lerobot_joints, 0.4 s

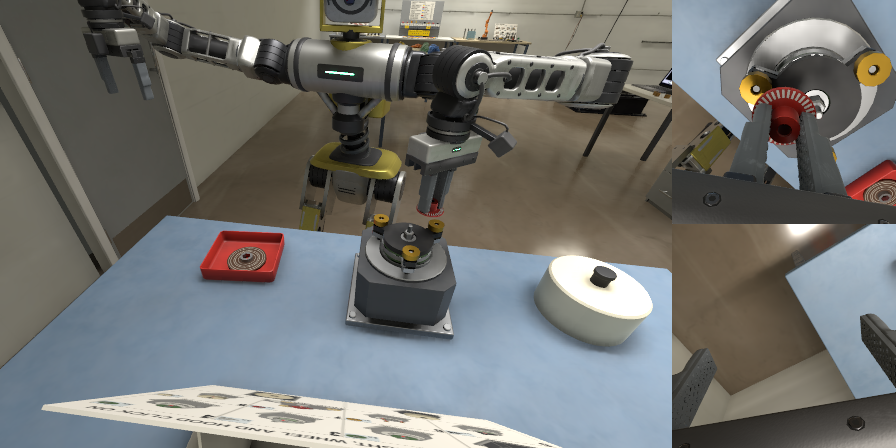R joints 131 80 -103 102 -76 115 -151, 351 -420 332, 0 0 -100, 7 100 0, 110. L joints 106 67 -97 118 100 -94 -79, 376 279 221, 0 0 -100, 77 -64 0, 20. Torso joints 396. Base. Camera 875 290 498, -77 -29 -57, -37 93 2
{"right_j1.pos": 130.9, "right_j2.pos": 79.6, "right_j3.pos": -102.8, "right_j4.pos": 102.2, "right_j5.pos": -76.3, "right_j6.pos": 115.2, "right_j7.pos": -150.9, "right_grip.pos": 100, "left_j1.pos": 106.1, "left_j2.pos": 67.1, "left_j3.pos": -96.8, "left_j4.pos": 117.6, "left_j5.pos": 99.5, "left_j6.pos": -94.4, "left_j7.pos": -79.5, "left_grip.pos": 18, "t1.pos": 396.0, "forward.pos": 0.0, "left.pos": 0.0, "turn_left.pos": 0.0}

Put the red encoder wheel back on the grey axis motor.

{"right_j1.pos": 130.9, "right_j2.pos": 79.6, "right_j3.pos": -102.8, "right_j4.pos": 102.2, "right_j5.pos": -76.2, "right_j6.pos": 115.2, "right_j7.pos": -151.0, "right_grip.pos": 100, "left_j1.pos": 102.8, "left_j2.pos": 60.9, "left_j3.pos": -97.5, "left_j4.pos": 114.0, "left_j5.pos": 97.3, "left_j6.pos": -90.6, "left_j7.pos": -77.2, "left_grip.pos": 9, "t1.pos": 396.0, "forward.pos": 0.1, "left.pos": 0.0, "turn_left.pos": 0.0}
